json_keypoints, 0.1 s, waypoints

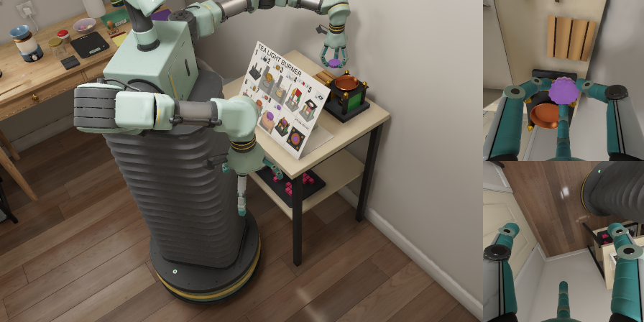R 389 -345 392, 0 0 -100, 0 100 0, 142, tips 0 -82 147, 71 41 147, -71 41 147. L 550 500 163, 0 0 -100, 11 99 0, 42, tips 0 30 146, 25 -14 146, -24 -15 146. Base. Camera 598 -975 1235, -22 63 -75, 97 22 -10
{"right": {"points": [389.2, -345.5, 511.6, 389.0, -426.5, 391.6, 388.9, -264.4, 391.6], "thumb": [0.0, -81.8, 146.7], "index": [70.7, 40.8, 146.7], "middle": [-70.7, 40.9, 146.7]}, "left": {"points": [549.6, 499.5, 282.6, 553.7, 530.7, 162.7, 546.7, 468.8, 162.5], "thumb": [0.0, 30.0, 146.1], "index": [25.2, -14.4, 146.3], "middle": [-24.4, -14.6, 146.3]}, "base": [0.0, 0.0, 0.000]}

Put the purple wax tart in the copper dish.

{"right": {"points": [389.7, -345.4, 511.7, 389.5, -426.2, 391.6, 389.5, -264.1, 391.9]}, "left": {"points": [603.6, 425.4, 301.7, 606.0, 448.8, 181.7, 600.7, 401.2, 181.8], "thumb": [0.0, 21.6, 143.3], "index": [14.4, -8.3, 142.1], "middle": [-13.4, -8.1, 141.6]}}
